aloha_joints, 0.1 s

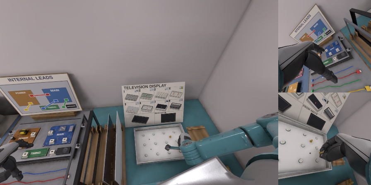R joints 28 60 -93 118 -3 -83 133, 252 -334 78, 0 0 -100, 69 -72 0, 1, tips 15 40 124, 24 58 125, 7 53 125. L joints -10 43 4 127 32 -74 23, 375 347 246, 0 0 -100, -100 0 0, 96, tips 15 12 123, 21 -106 124, 4 -106 125. Torso joints 511. Base. Head -20 45. Camera 97 -28 751, 67 -25 -70, -35 -94 0
[-0.173, 0.754, 0.074, 2.219, 0.559, -1.296, 0.395, 1.00, 0.015, 0.012, 0.123, 0.021, -0.106, 0.124, 0.004, -0.106, 0.125, 0.484, 1.054, -1.627, 2.053, -0.048, -1.448, 2.329, 0.01, 0.015, 0.040, 0.124, 0.024, 0.058, 0.125, 0.007, 0.053, 0.125, 0.511, 0.000, 0.000, 0.000, -0.352, 0.781]

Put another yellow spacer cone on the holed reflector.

[-0.174, 0.754, 0.074, 2.219, 0.559, -1.295, 0.395, 1.00, 0.015, 0.012, 0.123, 0.021, -0.106, 0.124, 0.004, -0.106, 0.125, 0.491, 0.959, -1.606, 1.942, -0.029, -1.430, 2.309, 0.00, 0.016, 0.043, 0.123, 0.023, 0.055, 0.124, 0.007, 0.054, 0.126, 0.511, 0.000, 0.000, 0.000, -0.351, 0.781]
